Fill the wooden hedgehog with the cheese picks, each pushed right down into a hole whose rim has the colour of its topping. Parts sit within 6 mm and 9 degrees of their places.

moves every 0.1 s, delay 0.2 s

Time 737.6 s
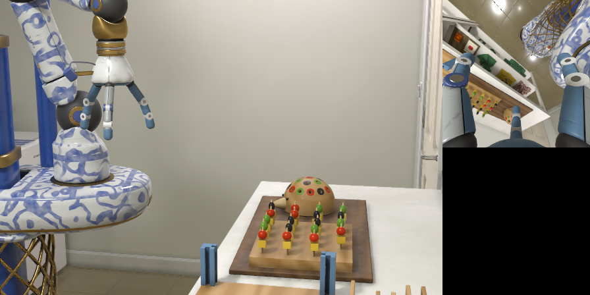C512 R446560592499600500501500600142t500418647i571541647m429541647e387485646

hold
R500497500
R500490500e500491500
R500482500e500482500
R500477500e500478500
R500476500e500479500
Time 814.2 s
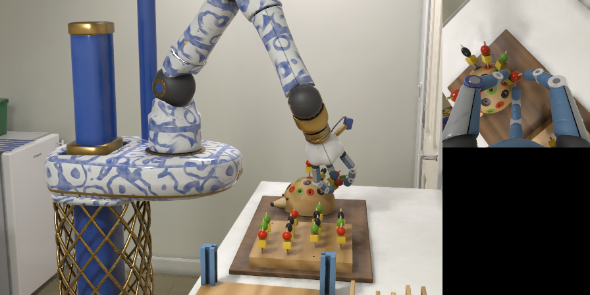C512 R572602633537583542516539409031t500477647i521512646m480511647e513485642

R500485474492500501500
R498487465490501503500
R496490459488501505500
R495493457486500506500
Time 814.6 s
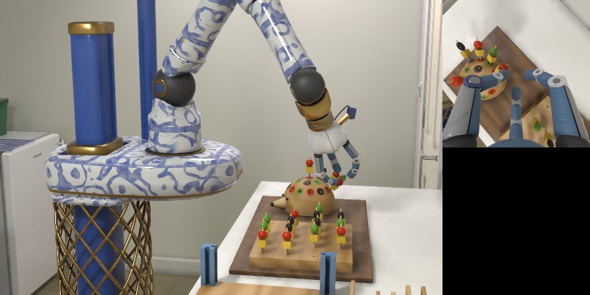C512 R572595621535588532515529405031t500477647i521512646m479512647e511482645

R494495457485500507500
R494498457486501508500
R495501458486502509500
R495506462487502508500
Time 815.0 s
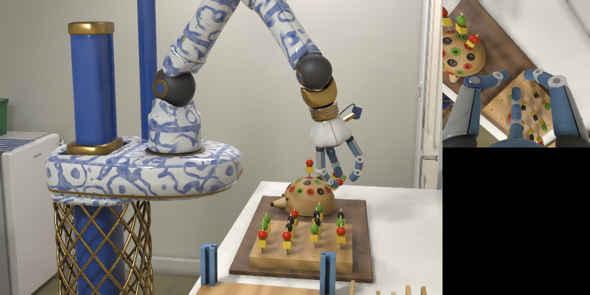C512 R569593601526596513512511401032t500477647i521512646m479512647e513483646

R495509469490501507500
R497510479493501505500
R498511490496500503500
R499509496498500502500
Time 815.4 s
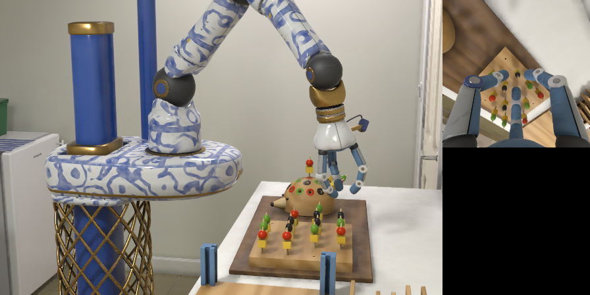C512 R567596587515599499510497401032t500477647i521512646m479512647e519488645

R500507498
R500506500
R499504501
hold
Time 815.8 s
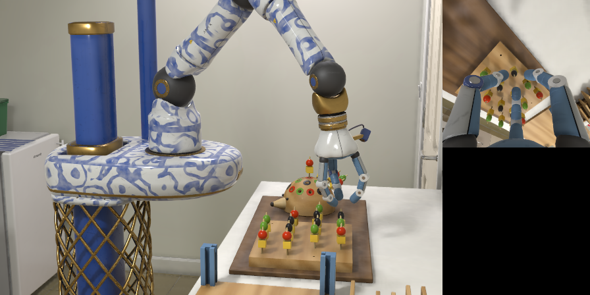C512 R566599586514599497510496401032t500477647i521512646m479512647e521489644

hold
R500501500m501500500
R500504500i499500500
R500508499
R500514499
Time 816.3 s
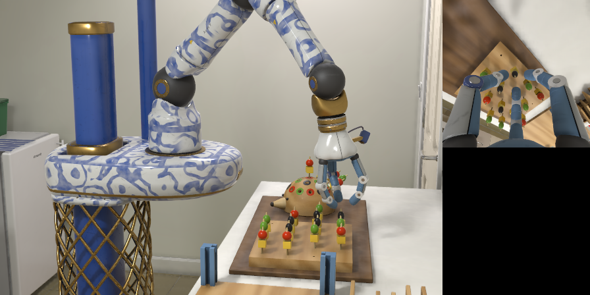C512 R566600586514599497510496401031t500477647i521512646m480512647e521490644

R499518499
R499517499
R500512499
R500507500
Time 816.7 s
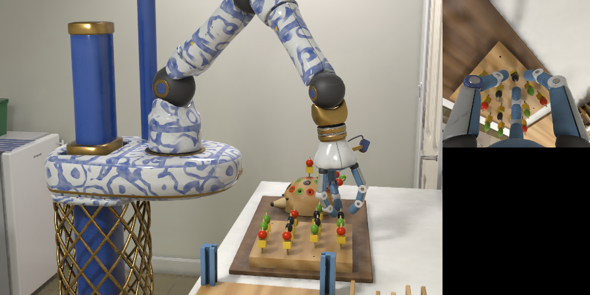C512 R566606586514599497510496401031t500477647i520512646m480512647e522492642

R500503500
R500501500
hold
hold
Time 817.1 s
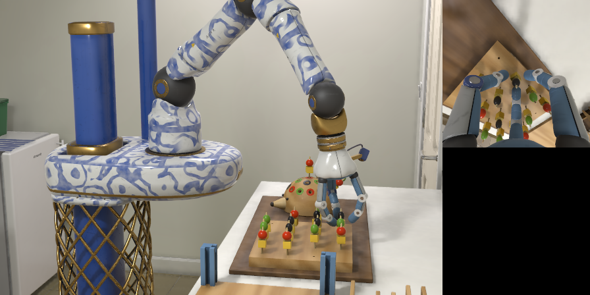C512 R566610586514599497510496401031t500477647i520512646m480512647e523494640

hold
Rt500505500i496498500m504497500
hold
Rt500505500i496497500m504497500
Rt500505500i496497500m505497500
Rt500505500i496497500m505497500
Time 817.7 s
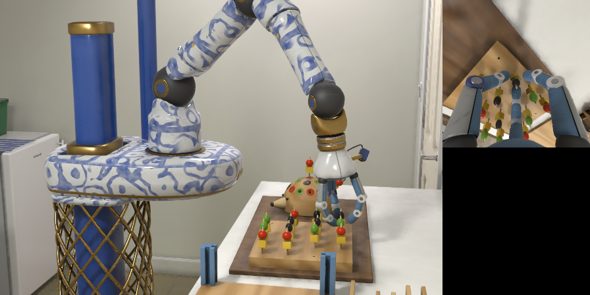C512 R566610586514599497510496401023t500481647i517510646m483510647e523494640

Rt500505500i496498500m505497500
Rt500499500i496498500m500500499
Ri496498500
Rt500504499i498499499m505496498
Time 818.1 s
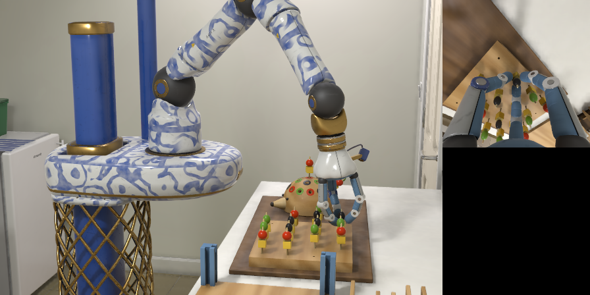C512 R566610586514599497510496401015t500484647i513508647m486509648e523494640

Rt500508498i495497497m509494497
R500497500t500507498i497498497m508495497
R500493500i496498498
R500487500i496498498
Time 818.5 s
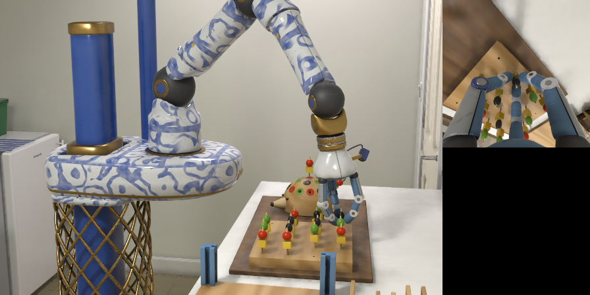C512 R566610586514599497510496401013t500485647i512507646m487508647e523494641

R500481500
R500481500
R500486500
R500492500
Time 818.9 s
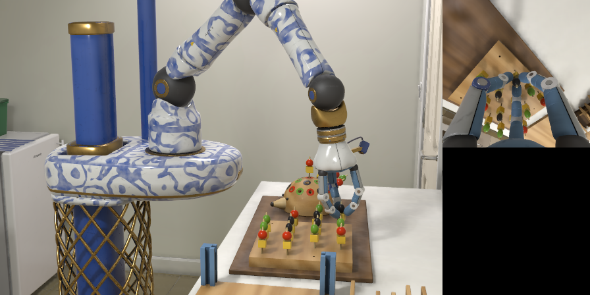C512 R566603586514599497510495401013t500485647i512507646m487508647e521491643

hold
hold
hold
R500496500
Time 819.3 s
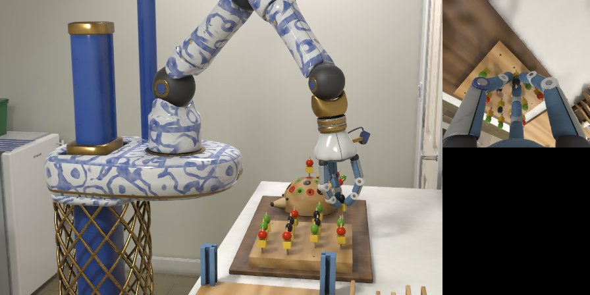C512 R566600586514599497510496401013t500485647i512507646m487508647e521490644

R500491501
R500489504500499500500
R501488507501498501500
R503485515502497502500
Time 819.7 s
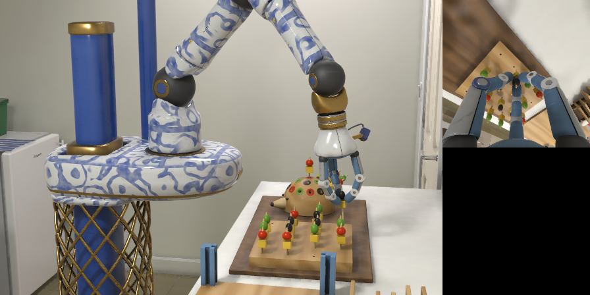C512 R566597587514599497510496401013t500485647i512507646m487508647e520488645

R504483525504496503500
R505483535505494506500
R507484541505492508500
R508487545505491510500m508495496
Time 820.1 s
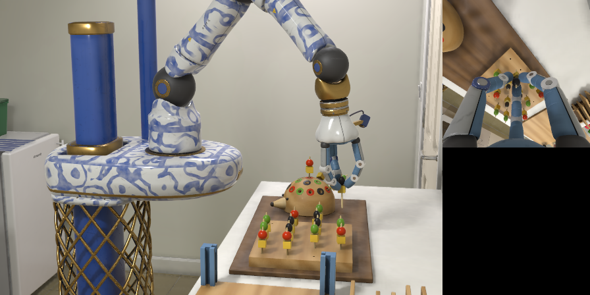C512 R567591595510599502515500401013t500485647i512507646m487508647e519486648

R507490546504491511500t501506497i495498498
R507491547503490511500i494498497m509494495
R508492547502489512500t501507497
R507495547501489512500t501506497
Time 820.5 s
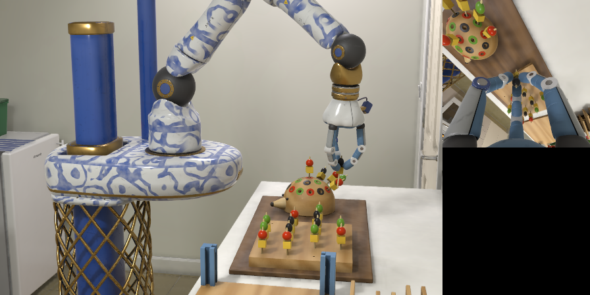C512 R571585617493599508529510405012t500486647i512507646m488509647e521483659

R507497548501490512500t501506497i495498498
R505499547501490511500i496499498m508494496
R504502545500490510500t501505498m507495496
R501506536500492508500i497499498
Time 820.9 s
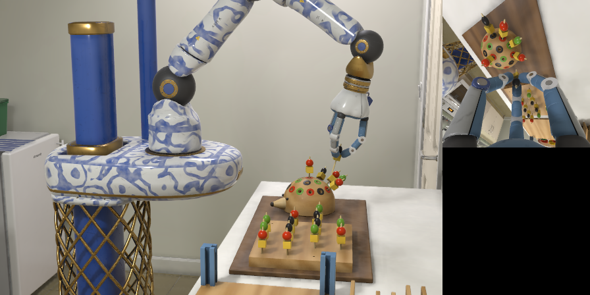C512 R573584638474596507542517411012t500486647i511507646m488509647e525484668

R498509525500495507500t501504498
R497510512500497505500
R497508505
R496507501501500501500
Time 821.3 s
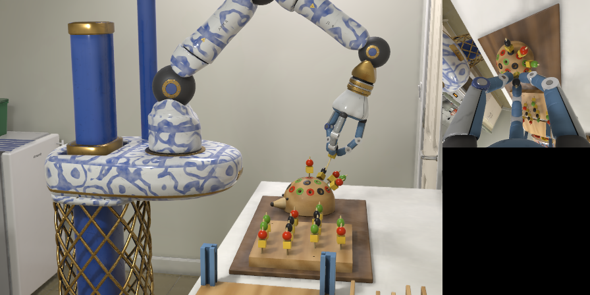C512 R573586650464593504548521415013t500485647i512507646m488509647e528486673

R496507499
R497506499
R498504499
hold
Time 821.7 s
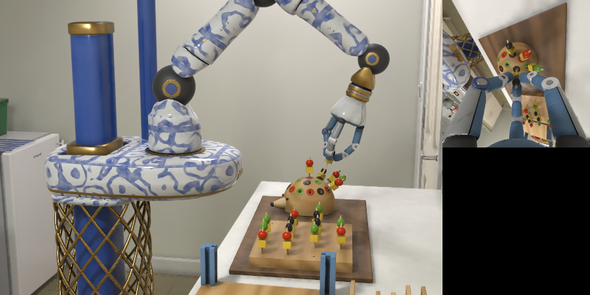C512 R571590650463593504548523415013t500485647i512507646m488509647e530488673

hold
hold
R500501500498499500500
R499502499496498501500
R498503499495498501500
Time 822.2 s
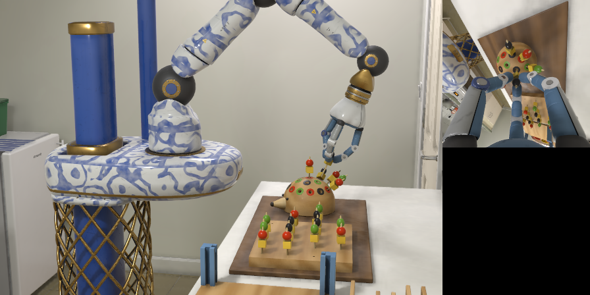C512 R571591650463593504548522415013t500485647i512507646m488509647e530488674

R498504500
R498505501498499500500
R498505500
R498504499
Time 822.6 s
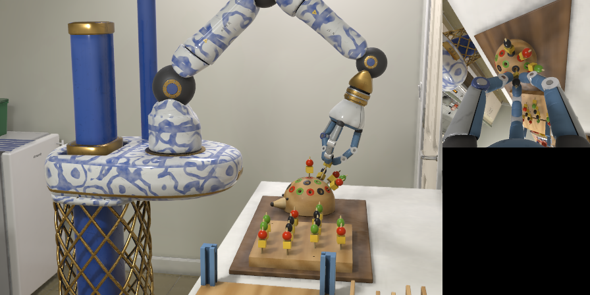C512 R570592649462592498549518415013t500485647i512507646m488509647e531488675

R497504499
R497505499
R498505500
R498505500
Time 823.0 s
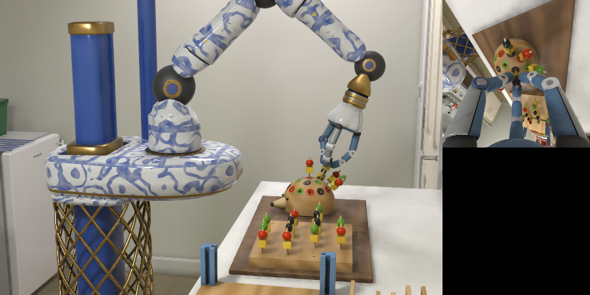C512 R570594649462592497550518415013t500485647i512507646m488509647e531488675

R497505499
R497504499
R498504499
R498504500
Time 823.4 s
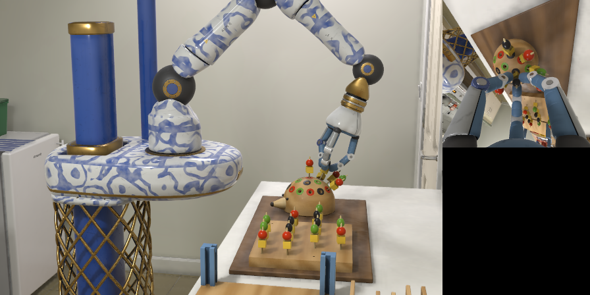C512 R569596649462592497550518415013t500485647i512507646m488509647e531489675

R498504500
hold
R500499500t501506498i495498499m507493496
Rt501506498
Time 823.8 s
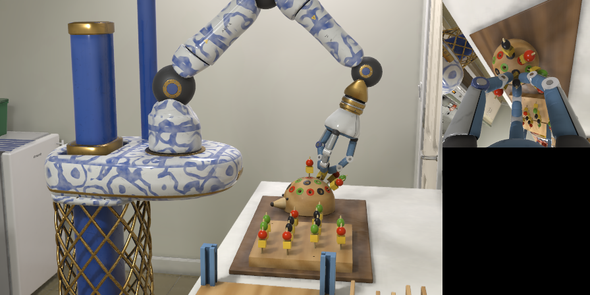C512 R568597649462592497550518415012t500485647i512507645m488509647e531489675

Rt501506498
Rt501506497
hold
hold
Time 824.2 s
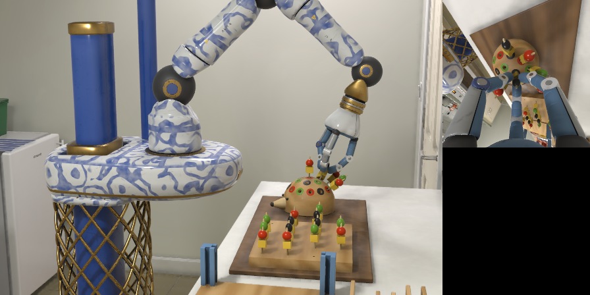C512 R568597649462592497550518415012t500485647i511507646m488508647e531489675

Rt501504498i497499498m506494496
hold
hold
Ri497499499
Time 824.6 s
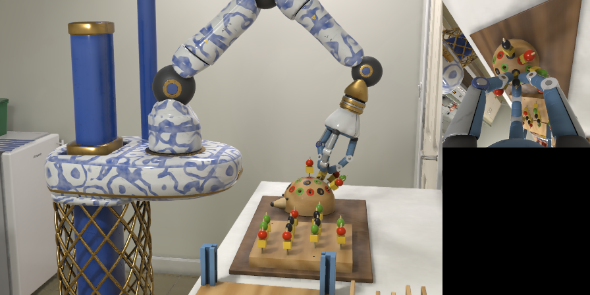C512 R568597649462592497550518415012t500485647i511507646m488508647e531489675

hold
hold
hold
hold
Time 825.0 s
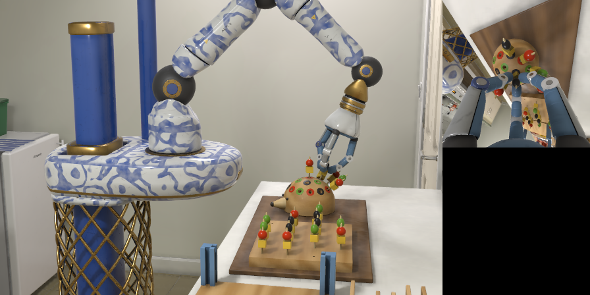C512 R568597649462592497550518415013t500485647i512507646m488508647e531489675

hold
Rt500503499i498499499m504497498
Rt500501500i499500500m501499500
Rt500499500i501500500m499500500
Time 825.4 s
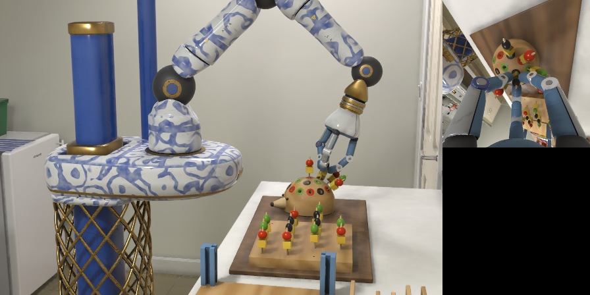C512 R568597649462592497550518415013t500485647i512507646m488508647e531489675

Rt500498500i502501500m499501500
Rt500498500m498501500
Rt500497500i503502500m498501500
Rt500495499i504503500m496502499
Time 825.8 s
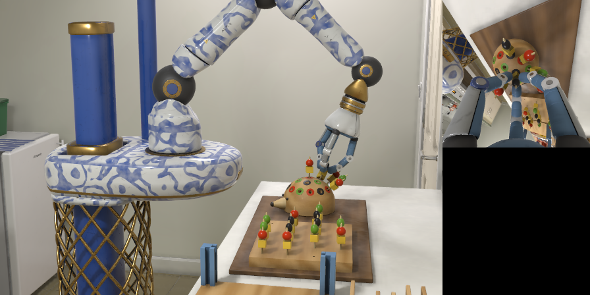C512 R568597649462592497550518415015t500483647i512507646m486509647e531489675

Rt500497499i504503500
R500500500i503502501m497501500
hold
R501498500
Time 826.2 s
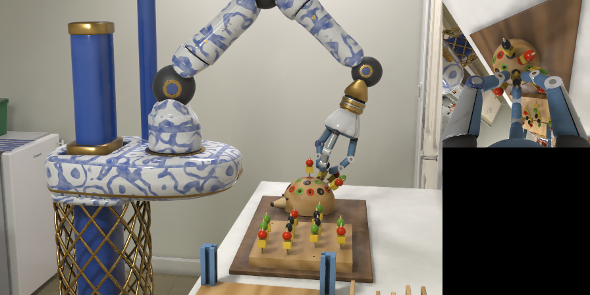C512 R568597649462592497550518415024t500479646i517510646m483511646e531489675

R503494500
R504489500
R505485499500501498500
R505484496501501497500
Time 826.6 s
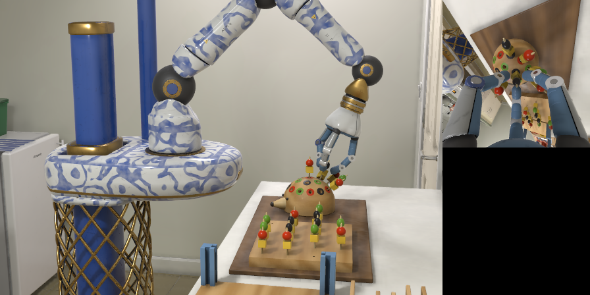C512 R569596649462592497550518415026t500479646i518511647m482511647e531489675

R502486491501502496500
R499490483501504494500
R494493471502508491500
R491495462503510489500
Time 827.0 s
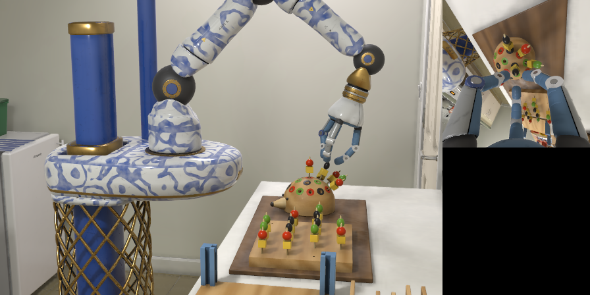C512 R570589646467594499548516414026t500479646i518511647m482511647e527485673

R488498460503510488500
R487501460502511487500
R487503460500511487500
R487505460499511487500
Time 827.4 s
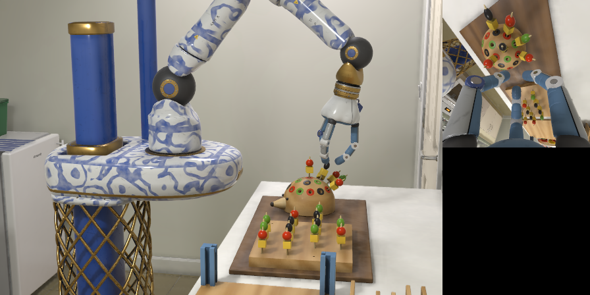C512 R566588630484598506538512408026t500479646i518511647m482511647e519481665

R486506459497511487500
R485509459495511488500
R486513462495510490500
R489515468495508493500
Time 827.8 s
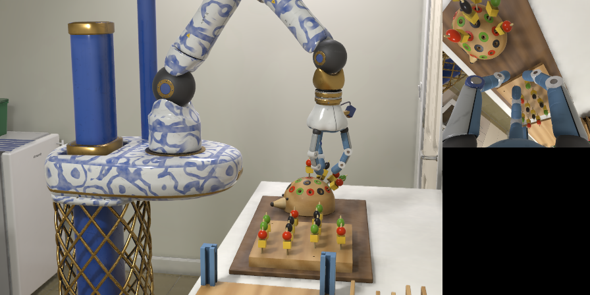C512 R562590615502600506525505403026t500479646i518511647m482511647e514479659

R493514480496505496500
R496511490
R499509496499501500500
R500507498499501500500
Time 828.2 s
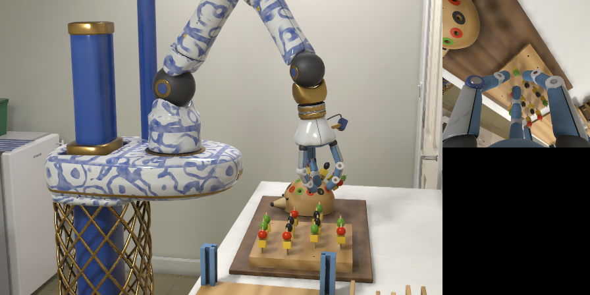C512 R557596601513599498513496401026t500479646i518511647m482511647e513480653

R500505500
R500503501
hold
hold
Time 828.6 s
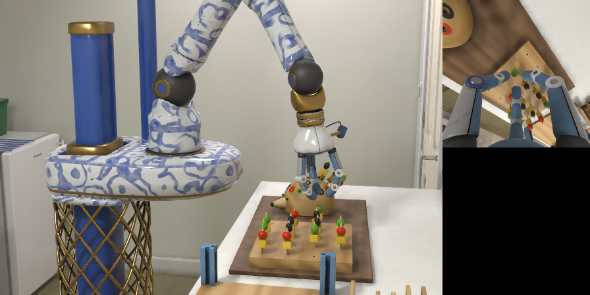C512 R556600600513599497512495401026t500479646i518511647m482511647e514481651

hold
R500504500t500498501i502501500m498501500
R500509500
R500514499t500498500i502501500
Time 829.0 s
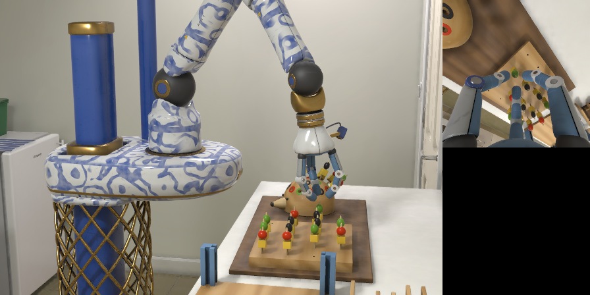C512 R556600600513599497512495401026t500479646i518511647m482511647e514481651

R499518499m499500500
R499517499
R499512500
R500507500
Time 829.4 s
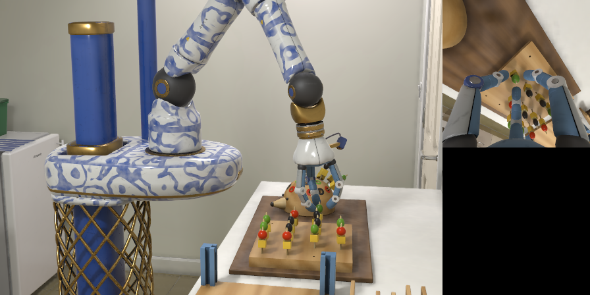C512 R556607599513599497512495401030t500477646i520512647m480512647e516484648

R500503500
hold
hold
R500500500t500502500i497498500m503498500
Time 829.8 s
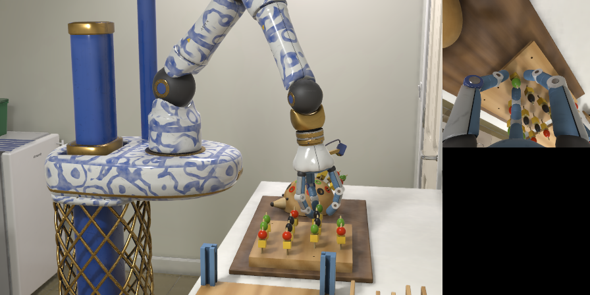C512 R556610599513599497512495401030t500477646i520512647m480512647e518486647

Rt500504500i495497500m505497500
Rt500504500
Rt500504501i495497500m505497500
Rt500504501i495497500m505497500
Rt500505500i495497500m505497500
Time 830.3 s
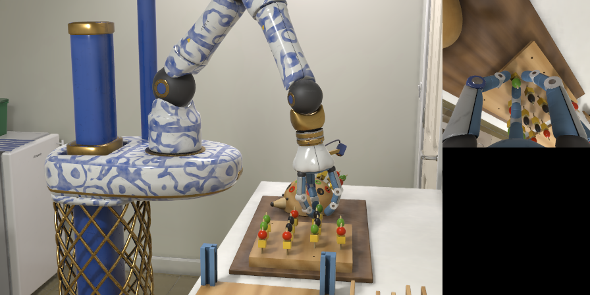C512 R556610599513599497512495401020t500481647i515509647m485509647e518486647

Rt500501499i495497499m501499499
hold
Rt500506498i495497497m506496497
Rt500508498i495497497m509495497
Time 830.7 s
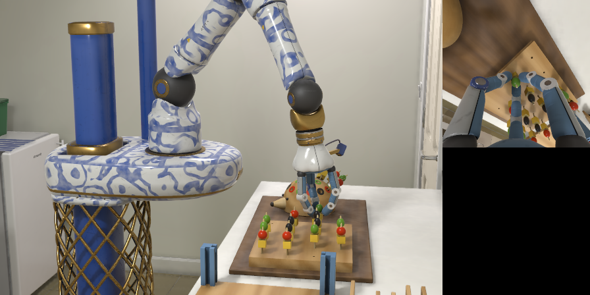C512 R556610599513599497512495401015t500483647i511507647m486508647e518486647

R500499500t500506498i497498498m507496497
R500495500
R500490500i496497498
R500483500
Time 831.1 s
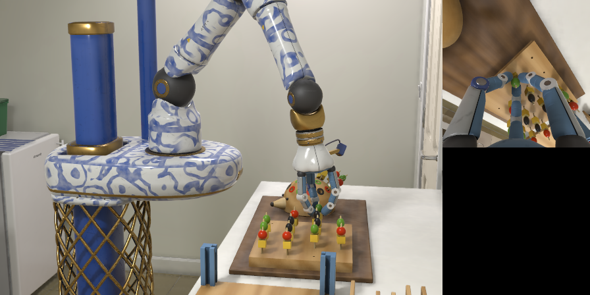C512 R556609599513599497512495401012t500484647i511506647m488508647e517485647

R500479500
R500483500
R500489500
R500495500
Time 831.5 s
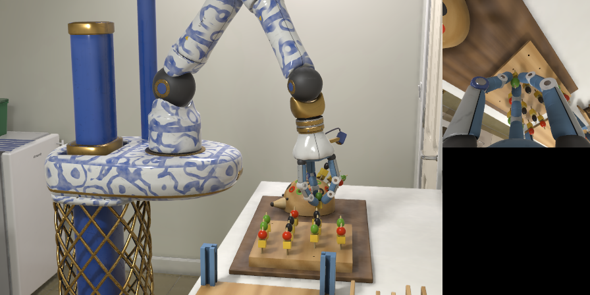C512 R556602599513599497512495401012t500484647i511506647m488508647e515483650

hold
hold
hold
R500496500
R500492501501500500500i496499498m505495497
